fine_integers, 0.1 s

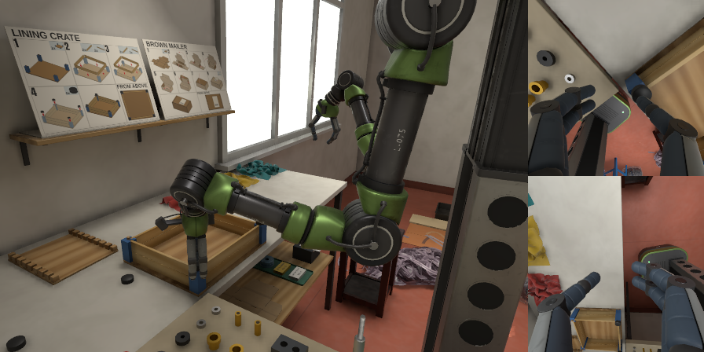R 376 -473 288, 8 -1 -100, -99 11 -8, 44, tips 0 -31 146, 12 30 146, -12 30 146. L 482 257 112, 0 0 -100, 59 -81 0, 58, tips 0 38 146, 12 -37 146, -12 -37 147. Base. Camera 76 832 553, 37 -88 -31, -92 -39 2
37640,-47346,28846,-20615,22924,-967,4359,0,-3088,14561,1152,2982,14644,-1152,2981,14644,48224,25747,11167,29843,9791,2,5750,0,3790,14638,1151,-3679,14642,-1151,-3662,14675,0,0,0

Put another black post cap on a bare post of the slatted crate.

37633,-47348,28818,-20618,22927,-967,4406,0,-3110,14585,1152,3038,14686,-1152,3038,14686,48249,25747,11186,29867,9796,-1,5273,0,3290,14538,1151,-3279,14642,-1151,-3262,14674,-4,-1,3
